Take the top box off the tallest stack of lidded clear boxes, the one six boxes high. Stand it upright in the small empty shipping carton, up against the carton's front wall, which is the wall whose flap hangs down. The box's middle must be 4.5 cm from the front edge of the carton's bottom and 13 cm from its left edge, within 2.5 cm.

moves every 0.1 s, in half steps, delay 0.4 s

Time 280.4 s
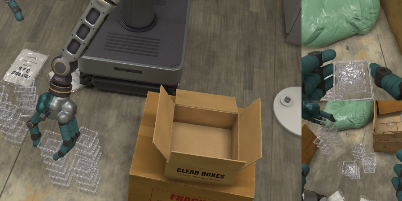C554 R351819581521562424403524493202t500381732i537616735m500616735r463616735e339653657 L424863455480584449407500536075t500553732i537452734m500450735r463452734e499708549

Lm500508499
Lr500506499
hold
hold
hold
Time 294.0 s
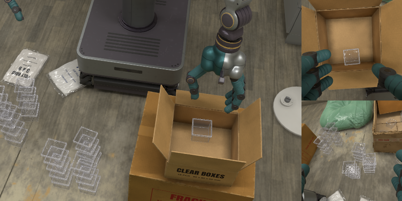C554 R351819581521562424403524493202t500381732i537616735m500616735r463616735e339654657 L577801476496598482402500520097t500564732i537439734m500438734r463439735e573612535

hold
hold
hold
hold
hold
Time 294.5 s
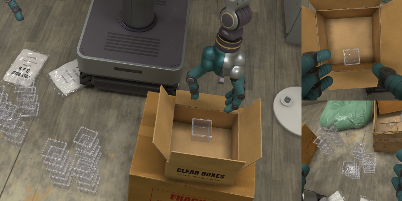C554 R351819581521562424403524493202t500381732i537616735m500616735r463616735e339654657 L577801476496598482402500520097t500564732i537439734m500438734r463439735e573612535

done
